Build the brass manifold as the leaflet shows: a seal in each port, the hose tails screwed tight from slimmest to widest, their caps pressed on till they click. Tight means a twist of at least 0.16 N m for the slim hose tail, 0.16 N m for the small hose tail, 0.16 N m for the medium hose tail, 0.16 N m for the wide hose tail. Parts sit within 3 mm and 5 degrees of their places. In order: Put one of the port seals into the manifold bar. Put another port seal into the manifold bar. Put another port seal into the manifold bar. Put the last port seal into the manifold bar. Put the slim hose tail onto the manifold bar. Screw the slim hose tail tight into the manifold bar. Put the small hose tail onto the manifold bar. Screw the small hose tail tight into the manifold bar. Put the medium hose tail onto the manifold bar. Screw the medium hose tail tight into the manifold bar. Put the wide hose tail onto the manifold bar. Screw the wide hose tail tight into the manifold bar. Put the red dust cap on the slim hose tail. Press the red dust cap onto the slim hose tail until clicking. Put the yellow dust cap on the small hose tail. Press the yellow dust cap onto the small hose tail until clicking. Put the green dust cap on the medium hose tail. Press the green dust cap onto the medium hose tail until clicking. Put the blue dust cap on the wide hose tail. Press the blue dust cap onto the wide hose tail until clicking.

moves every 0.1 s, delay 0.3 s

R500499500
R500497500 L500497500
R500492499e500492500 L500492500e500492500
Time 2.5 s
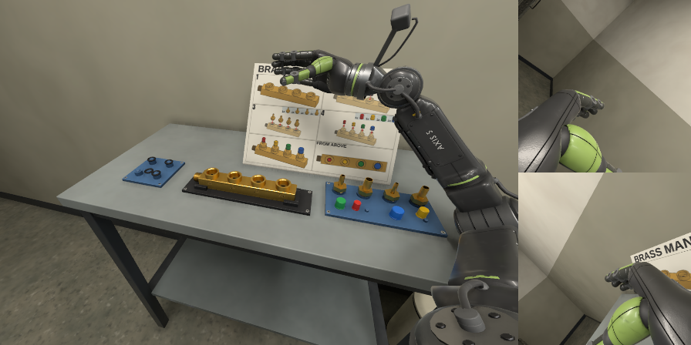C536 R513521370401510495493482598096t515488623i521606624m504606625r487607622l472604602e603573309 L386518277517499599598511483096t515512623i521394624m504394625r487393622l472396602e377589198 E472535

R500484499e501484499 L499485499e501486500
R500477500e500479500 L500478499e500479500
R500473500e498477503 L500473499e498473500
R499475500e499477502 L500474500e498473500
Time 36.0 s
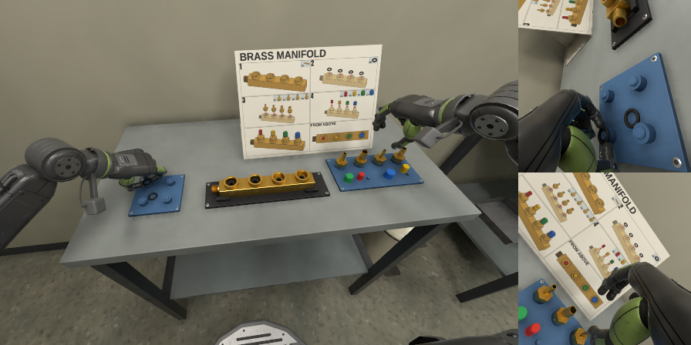C548 R580580353508594533462472588044t515517624i524576625m506577625r490541566l479539560e629570260 L425612343480594529418500443011t517473606i518436608m506457571r491460563l479460557e379585254 E493547

L513466499500502500500
L529470499500504500500
L545479498500504500500
L554488498500504500500
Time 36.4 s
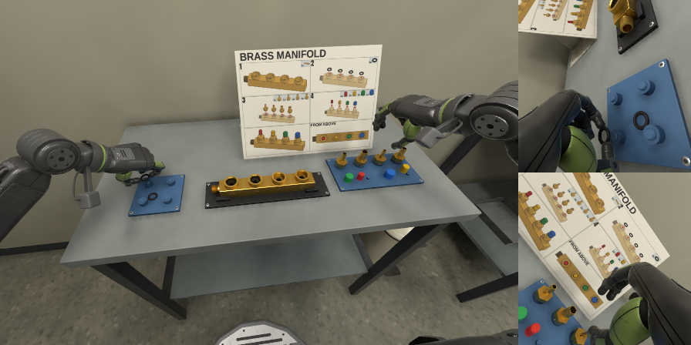C548 R580580353508594533462472588044t515517624i524576625m506577625r490541566l479539560e629570260 L427603343480594529417500444010t517472607i518436608m506457569r490459561l479459555e379583259 E493547

L556494498500504500500
L556497497500504499500
L555498497500503499500
L555498498500504500500
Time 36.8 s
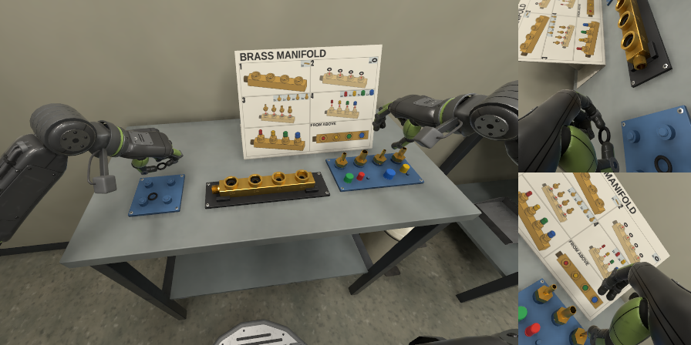C548 R580580353508594533462472588044t515517624i524576625m506577625r490541566l479539560e629570260 L446596343482594530414500449010t517472607i518436608m506457568r490459561l479459555e388584272 E493547

L556499498501504500500
L556499497501504499500
L555499497500504499500
L555500498500504500500
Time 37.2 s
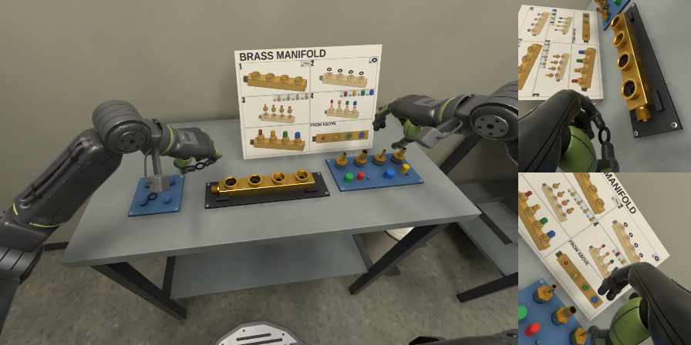C548 R580580353508594533462472588044t515517624i524576625m506577625r490541566l479539560e629570260 L470596342484594530411499454010t517472607i518436608m506457568r490459561l479459555e403586284 E493547

L554500498500503500500
L551501498500503499500
L544501498501503499500
L532502497501503499500
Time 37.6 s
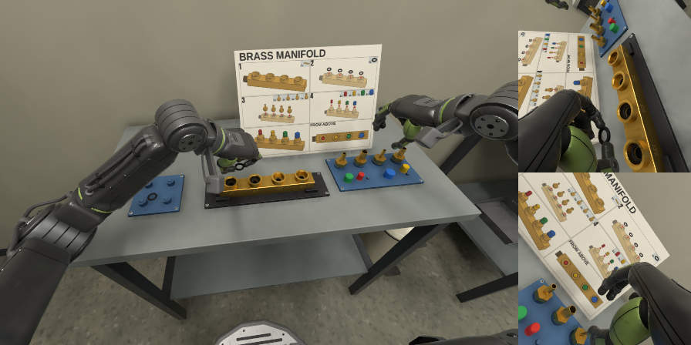C548 R580580353508594533462472588044t515517624i524576625m506577625r490541566l479539560e629570260 L495596341485594531409499459010t517472607i518436608m506457568r490459561l479459555e420586294 E493547

L520503498
L508502499
hold
hold
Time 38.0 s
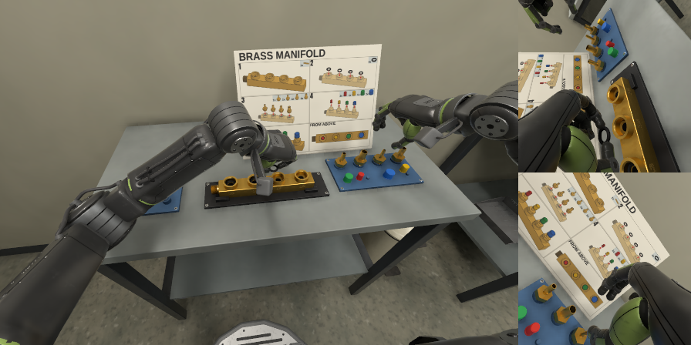C548 R580580353508594533462472588044t515517624i524576625m506577625r490541566l479539560e628570260 L511597341487594531407500463010t517472607i518436608m506457568r490459561l479459555e431585297 E493547

L499499499500501500500
hold
L499502499
L499508499
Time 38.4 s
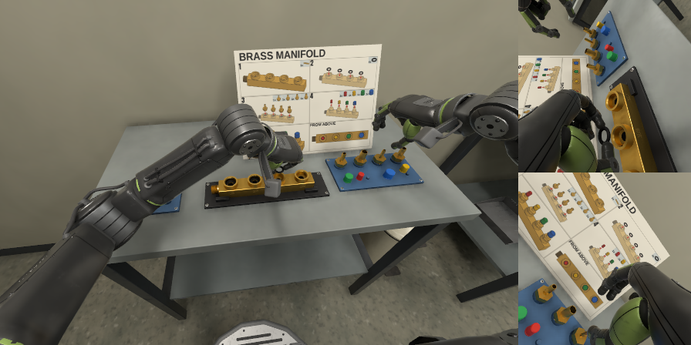C548 R580580353508594533462472588044t515517624i524576625m506577625r490541566l479539560e628570260 L513598341488594532407500463010t517472607i518436608m506457568r490459561l479459555e432585297 E493547

L499512499
L499511498
L499507498
L500503499
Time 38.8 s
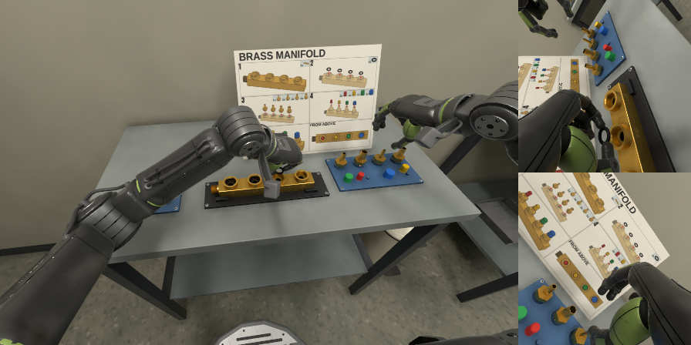C548 R580580353508594533462472588044t515517624i524576625m506577625r490541566l479539560e628570260 L513600341488594532407500463010t517472607i518436608m506457568r490459561l479459555e432587296 E493547

hold
hold
hold
Lt500500499i500502499
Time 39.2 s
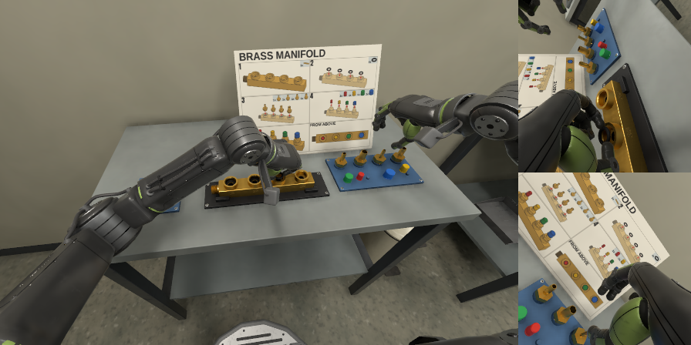C548 R580580353508594533462472588044t515517624i524576625m506577625r490541566l479539560e628570260 L513603341488594532407500463010t517472607i518437608m506457568r490459561l479459555e431588296 E493547

Lt500500501i500501500
Lt500502500i500498500
Lt499504500i499495500
Lt499508500i499491500m500500502r500500501l500500501
Lt499508500i499490500m500500503r500500502l500500502
Lt500505500m500500504r500501503
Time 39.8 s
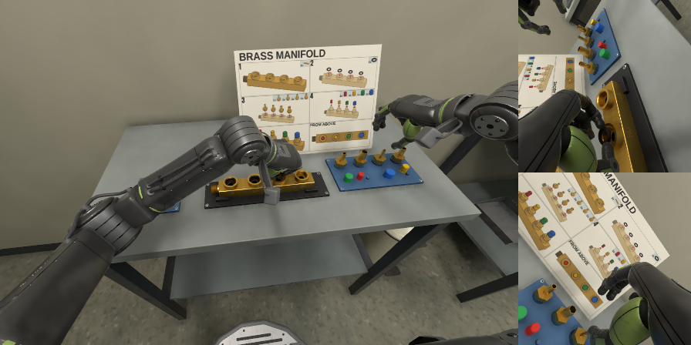C548 R580580353508594533462472588044t515517624i524576625m506577625r490541566l479539560e628570260 L513603341488594532407500463012t517473607i518436608m506457568r490459561l479459555e432588296 E493547

Lt500500499i500499500m500500503r500501503
L497495499500498500500t500498500m500500503r500500502l500500501
L493489498499494499500t500498500i500502500r500500502
L485485498498490498500
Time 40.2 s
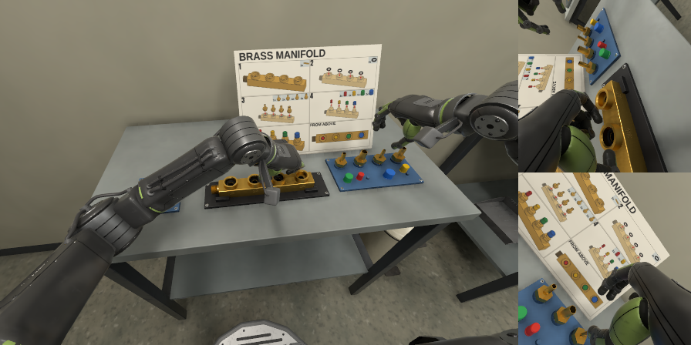C548 R580580353508594533462472588044t515517624i524576625m506577625r490541566l479539560e628570260 L513604341488594531407500463025t516481607i516425608m506457572r490460564l478459557e431588296 E493547

L474487497497486498500l500501501
L466491496496483497500
L461495495496481497500l501501501
L459497495497481497500
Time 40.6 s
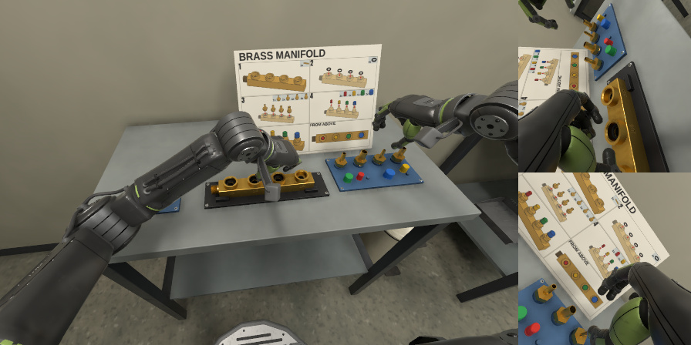C548 R580580353508594533462472588044t515517624i524576625m506577625r490541566l479539560e628570260 L509599340486595528411501454022t517479607i517427608m506457574r490460566l478460558e429587296 E493547

L459498495497481497500
L459498495496482497500
L458498495496482496500
L457499495497482496500
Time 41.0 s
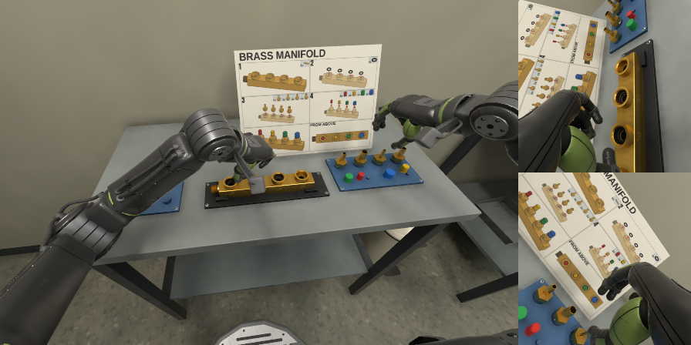C548 R580580353508594533462472588044t515517624i524576625m506577625r490541566l479539560e628570260 L492598338484597519428502431022t516479607i517427608m506457574r490460566l479461559e419590291 E493547

L456499495497482497500
L455499495497481496500
L455499494498481496500
L454500494498482496500
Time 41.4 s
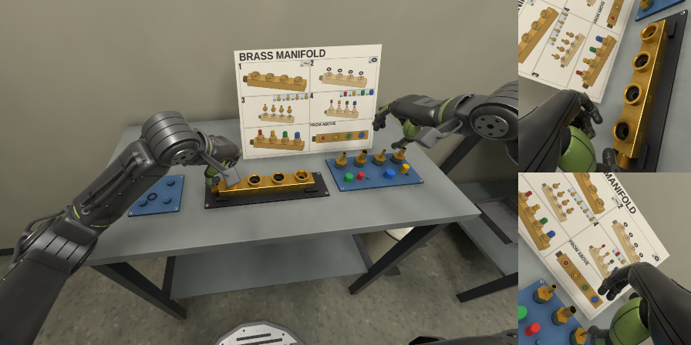C548 R580580353508594533462472588044t515517624i524576625m506577625r490541566l479539560e629570260 L474598336486599510449502414022t516479607i517427608m506457574r490460566l479461559e408592285 E493547

L453500494498482496500
L453500494499482496500
L453501494499482496500
L455505494499482496500
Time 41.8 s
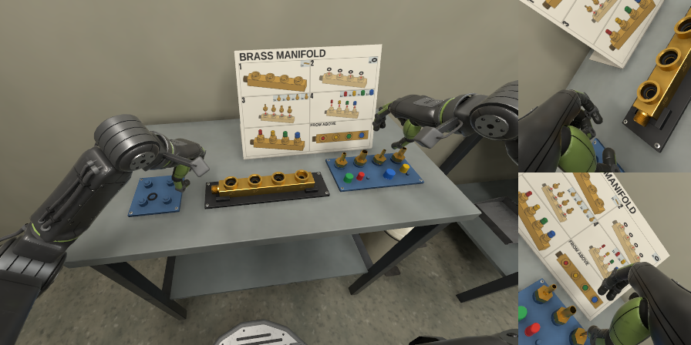C548 R580580353508594533462472588044t515517624i524576625m506577625r490541566l479539560e629570260 L455598334491600503475501403022t516479607i517427608m506457574r490460566l479461559e398593275 E493547

L461509494499484496500
L472512496499488497500
L486515498500493498500
L496513499500496499500
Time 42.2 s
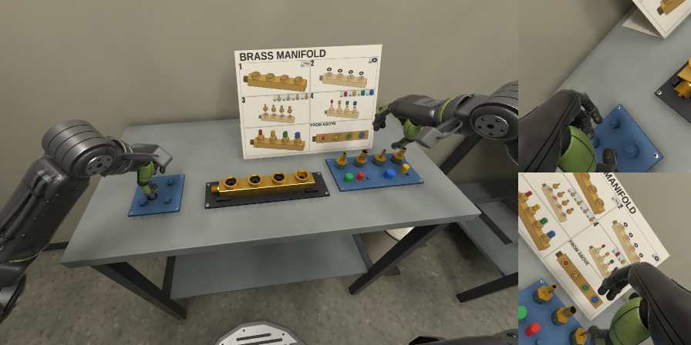C548 R580580353508594533462472588044t515517624i524576625m506577625r490541566l479539560e629570260 L436599332497600500502500400022t516479607i517427608m506457574r490460566l479461559e389594264 E493547

hold
hold
hold
L499507499
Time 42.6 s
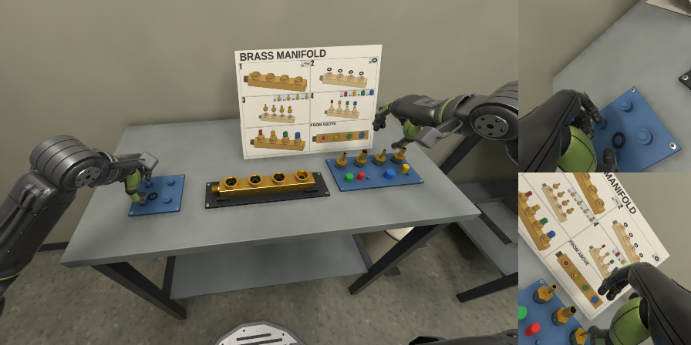C548 R580580353508594533462472588044t515517624i524576625m506577625r490541566l479539560e629570260 L431605332500600499512499401022t516479607i517427608m506457574r490460566l479461559e388595260 E493547

L499516500
L499519500
L499517499
L499513499
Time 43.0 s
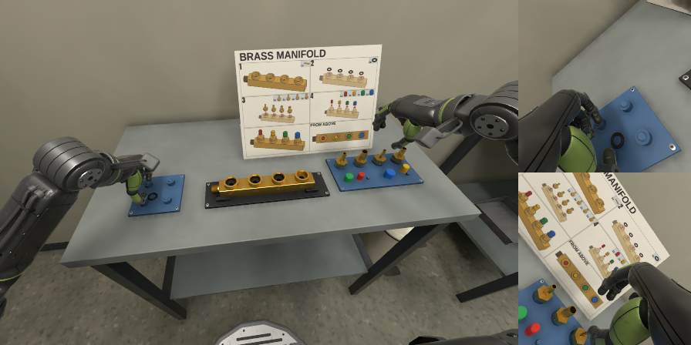C548 R580580353508594533462472588044t515517624i524576625m506577625r490541566l479539560e629570260 L431607332500600499512499401022t516479607i517427608m506457574r490460566l479461559e388597258 E493547

L499509499
L499504499
hold
hold
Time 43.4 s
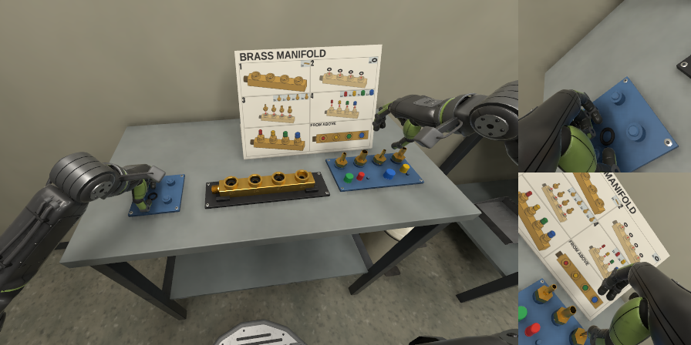C548 R580580353508594533462472588044t515517624i524576625m506577625r490541566l479539560e629570260 L431614332500600499511499401022t516479607i517428608m506457574r490460566l479461559e388599255 E493547

L499501499500500500500t501495500i501504501
hold
Li500505501
L500501498t500498500i500505501
Li500505501
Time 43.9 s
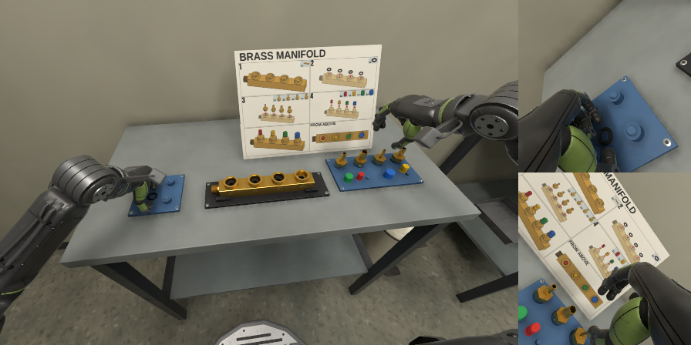C548 R580580353508594533462472588044t515517624i524576625m506577625r490541566l479539560e629570260 L430615332500600500511500401019t517477607i517430607m506457574r490460566l479461559e387599255 E493547

Lt500498500i500505500
Lt500497500i500505500
Lt500496500i500502500
Lt500499499m500500499
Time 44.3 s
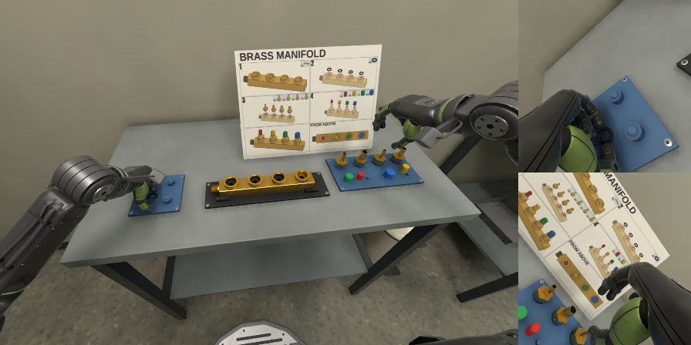C548 R580580353508594533462472588044t515517624i524576625m506577625r490541566l479539560e629570260 L430615332500600500512500401012t517473607i518436608m506457574r490460566l479461559e388599255 E493547

Li500502499m500500497r500500498l500500498
Lt500499499i500503499r500500497
Lm500500497l500500497
Lm500500497r500500497l500499498
L500496498500501500500r500499498
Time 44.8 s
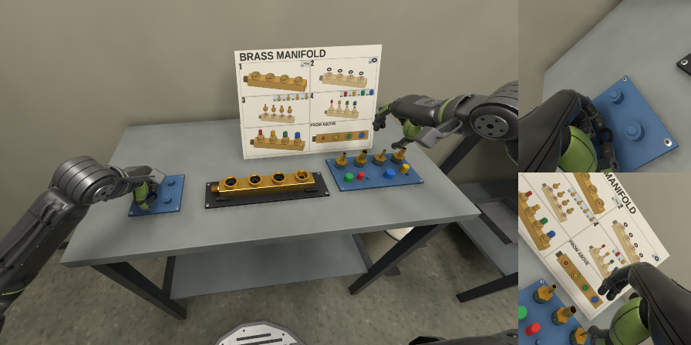C548 R580580353508594533462472588044t515517624i524576625m506577625r490541566l479539560e629570260 L430615332500600500512500401010t517472606i518438607m506457572r490460564l479461558e388599255 E493547

L500490499500502500500t500499500r500499498
L500483500500503500500t500498500i500502500l501500499
L500479499500504500500r500499499
L502474499500506500500i500503499m500499499
